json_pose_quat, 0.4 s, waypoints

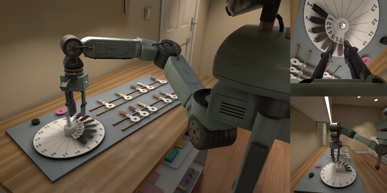R 703 93 88, -3 6 -100, 92 39 0, 30. Base. Camera 120 564 518, 46 -76 -45, -85 -53 3
{"arm": {"position": [0.703, 0.093, 0.088], "rotation": [0.027, -0.553, -0.833, -0.015], "gripper": 0.030}, "base": [0.000, 0.000, 0.000]}

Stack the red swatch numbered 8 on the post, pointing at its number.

{"arm": {"position": [0.642, -0.016, 0.091], "rotation": [0.032, -0.337, -0.941, -0.008]}}
